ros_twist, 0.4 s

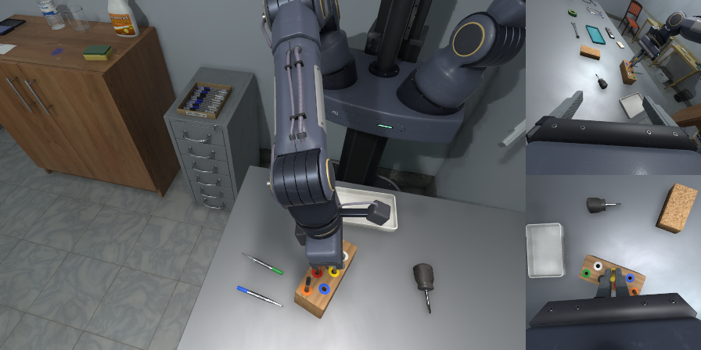R 612 66 109, -10 33 -94, 96 30 1, 7. L 352 321 220, 73 -45 -51, -30 -88 36, 110. Camera 888 74 632, -57 -32 -75, -45 89 -3

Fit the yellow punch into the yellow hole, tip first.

right_twist: {linear: {x: 0.000, y: -0.001, z: -0.050}, angular: {x: 0.00, y: 0.00, z: 0.00}}
right_gripper: {position: 0.000}
left_twist: {linear: {x: 0.000, y: 0.000, z: 0.000}, angular: {x: 0.00, y: 0.00, z: 0.00}}
left_gripper: {position: 0.110}
